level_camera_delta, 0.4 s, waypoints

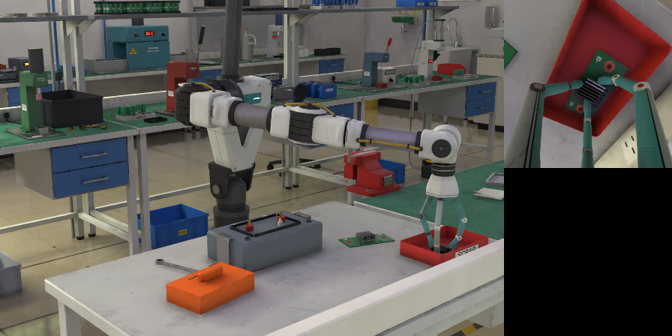R 493 652 1783, 0 100 0, 62 0 -78, 38, tips 0 -18 199, 25 13 199, -26 14 199. Base. Camera 671, 0 23 97, 100 1 0

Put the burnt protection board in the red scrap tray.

R500501500500500500517t500488500i507504500m495505500 B500500500
